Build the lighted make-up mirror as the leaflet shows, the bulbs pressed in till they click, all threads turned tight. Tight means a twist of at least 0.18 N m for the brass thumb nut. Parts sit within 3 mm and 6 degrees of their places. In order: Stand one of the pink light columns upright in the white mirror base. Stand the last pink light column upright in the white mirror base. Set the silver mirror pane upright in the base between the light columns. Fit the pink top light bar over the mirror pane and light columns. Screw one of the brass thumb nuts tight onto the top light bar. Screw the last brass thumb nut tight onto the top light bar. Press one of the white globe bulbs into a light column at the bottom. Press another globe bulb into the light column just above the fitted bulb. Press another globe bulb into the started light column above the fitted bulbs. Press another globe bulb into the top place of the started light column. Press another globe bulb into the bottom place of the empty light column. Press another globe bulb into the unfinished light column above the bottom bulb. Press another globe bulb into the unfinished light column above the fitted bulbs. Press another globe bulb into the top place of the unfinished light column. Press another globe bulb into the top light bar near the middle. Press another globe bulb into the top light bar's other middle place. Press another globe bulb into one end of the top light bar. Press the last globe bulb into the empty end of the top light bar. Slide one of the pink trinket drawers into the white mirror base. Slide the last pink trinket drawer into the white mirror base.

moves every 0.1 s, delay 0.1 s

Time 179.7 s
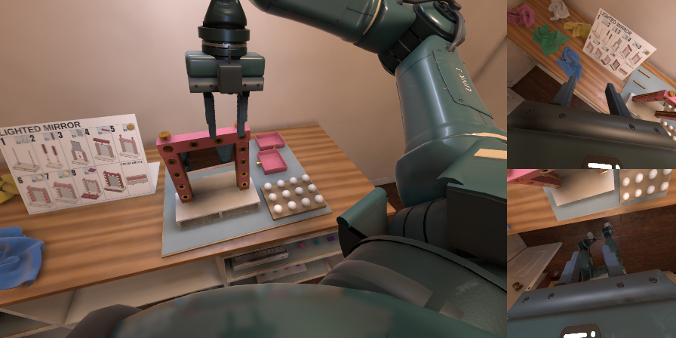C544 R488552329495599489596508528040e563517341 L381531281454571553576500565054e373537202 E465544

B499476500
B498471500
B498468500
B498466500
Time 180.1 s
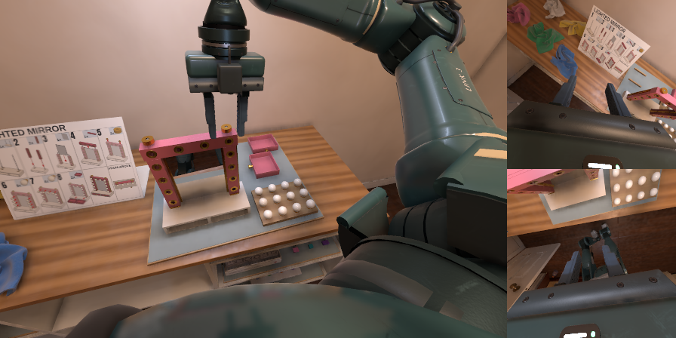C544 R488552329495599489596508528040e562517340 L381531281454571553576500565054e372537201 E465544

B498465500
B498466500
B499469500
B499472500
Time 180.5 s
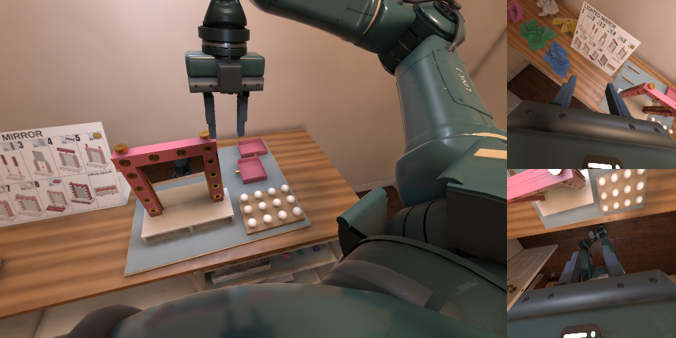C544 R488552329494599489596508528040e561517340 L381531281454571553576500565054e372537201 E465544

B499476500
B499481499
B499487499
B499494500
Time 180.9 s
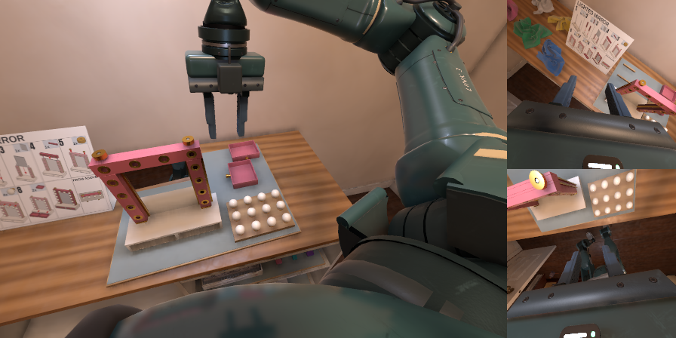C544 R488552329494599489596509528040e562517340 L381531281454571553576500565054e373537201 E465544

hold
hold
hold
hold
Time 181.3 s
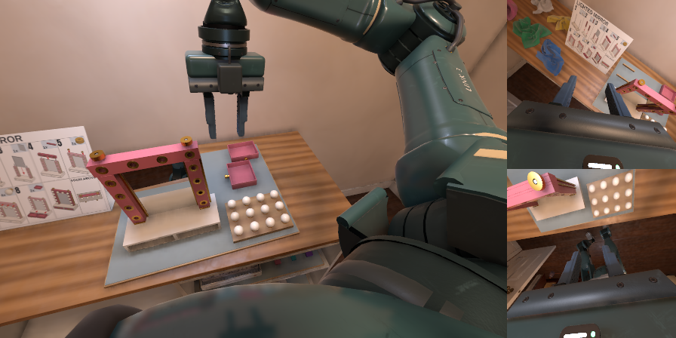C544 R488552329494599489596508528040e563517341 L381531281454571553576500565054e374537202 E465544

hold
hold
R500502500
R500510501
R501521501
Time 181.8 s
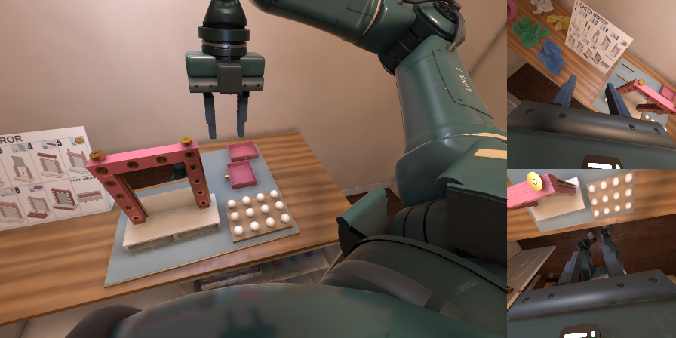C544 R488552329494599489596508528040e563517341 L381531281454571553576500565054e374537202 E465544

R501533501
R501544502
R501551502e506519502
R502554502e507517501
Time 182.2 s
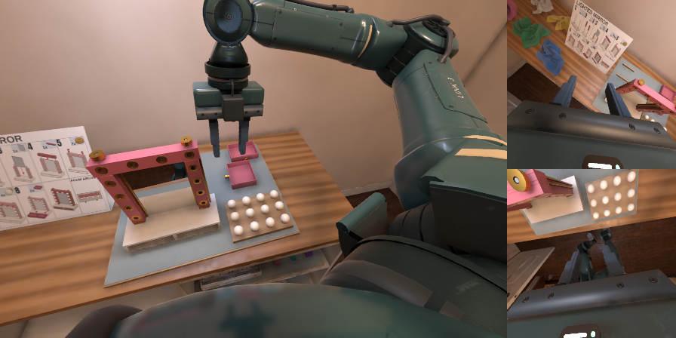C544 R488566329495599489596508528040e565523342 L381531281454571553576500565054e374537202 E465544

R501557502
R500558502
R500558501
R500558500
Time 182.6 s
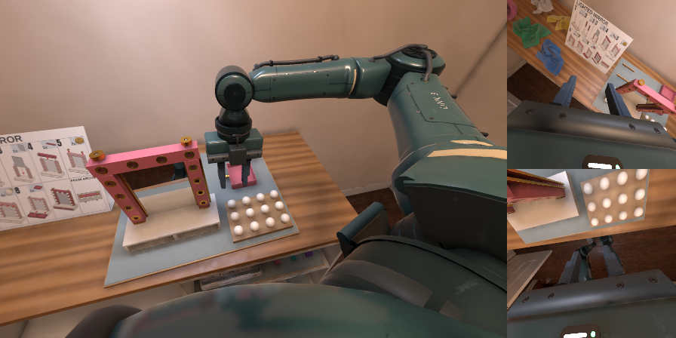C544 R489591330495599489596508528040e566533343 L381531281454571553576500565054e374537202 E465544

R500558500e494520502
R500557500
R499550499
R499543498
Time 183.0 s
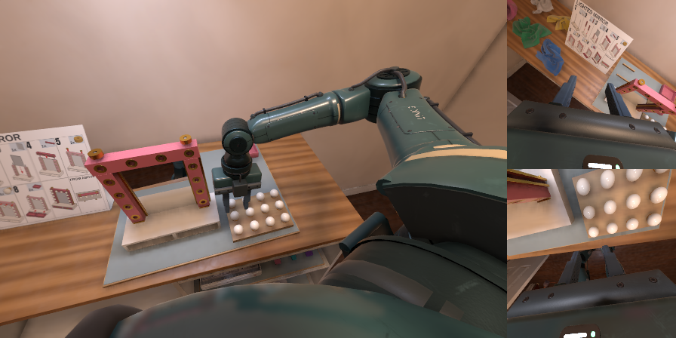C544 R489616330495599489596508528040e564541344 L381530281454571553576500565054e374537202 E465544

R499532499
R500521500
R500510500
hold
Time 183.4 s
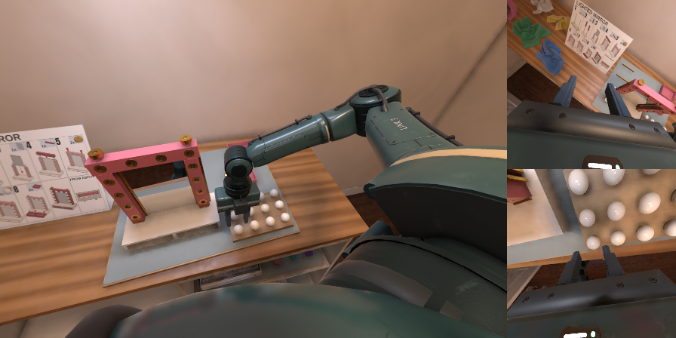C544 R489631329495599489596508528040e561548344 L381530281454571553576500565054e374537202 E465544

hold
hold
hold
R500511500501501500500 L505506508500497494500e500498506
R500522500 L511512517500494488500e501493514
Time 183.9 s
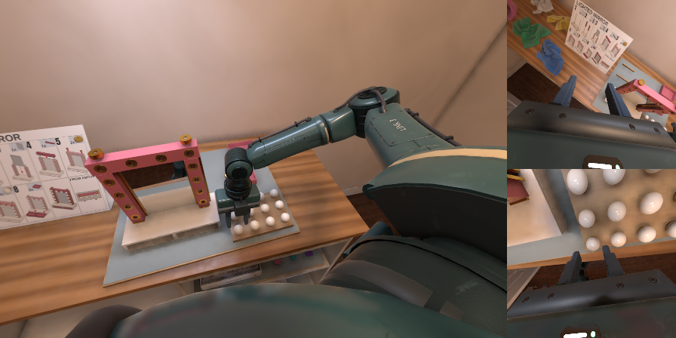C544 R488631329495599489596508528040e561548344 L381530281454571553576500565054e374537202 E465544

R500525499 L518518527500491481500e502489520
R500520500500500501460 L523523533500489475500e503489523
R501512499 L525526537499486473500e505497533
R500502500 L526527539497484472500e507505539
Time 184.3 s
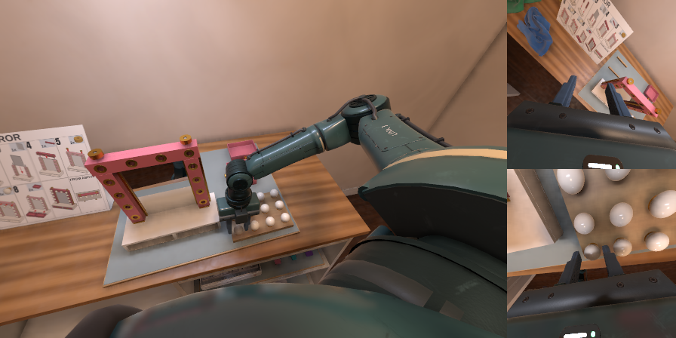C544 R488641329494599490596508527040e559553343 L388537292468582548564481575054e374533210 E465544

R500490500 L527528541495484472500
R499479500501500500500 L527527540494483473500
R491470501506498504500 L527526539492482474500
R482467503513497509500 L527526539491482475500
